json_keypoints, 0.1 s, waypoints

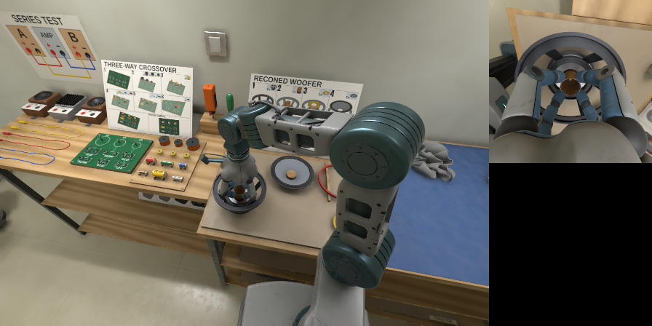R 404 264 82, 0 0 -100, 77 -64 0, 34, tips 0 -26 157, 26 0 156, 0 27 157, -27 0 157. Base. Camera 17 177 654, 66 12 -75, 18 -98 0
{"arm": {"points": [403.8, 264.2, 202.1, 382.9, 281.1, 82.1, 424.3, 246.6, 82.1], "thumb": [0.0, -26.3, 156.5], "index": [26.4, 0.0, 156.2], "middle": [0.0, 26.6, 156.8], "ring": [-26.7, 0.0, 156.7]}, "base": [0.0, 0.0, 0.000]}

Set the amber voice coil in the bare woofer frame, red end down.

{"arm": {"points": [403.1, 264.3, 194.1, 388.4, 276.5, 74.0, 418.7, 251.1, 74.2], "thumb": [0.0, -18.7, 153.6], "index": [15.6, 0.0, 151.5], "middle": [0.0, 14.4, 151.5], "ring": [-15.0, 0.0, 151.6]}, "base": [0.5, 0.0, -0.001]}
